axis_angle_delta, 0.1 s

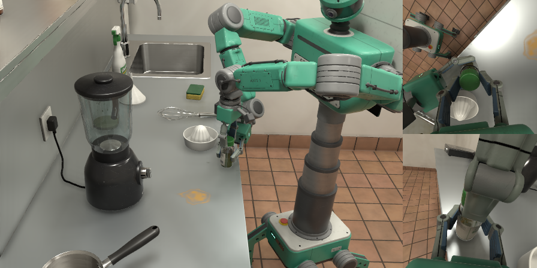R 493 120 44, 69 64 -34, 68 -73 0, 38. L 488 115 97, -1 -2 -100, 81 58 -2, 38. Camera 985 1174 807, -31 -80 -51, -94 34 2

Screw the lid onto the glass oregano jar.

right position: -0.3 -0.2 -0.1; rotation: -0.16 0.31 0.94 0.9; gripper: 3.0
left position: 0.3 0.3 -0.2; rotation: 0.53 -0.61 -0.58 1.4; gripper: 2.9
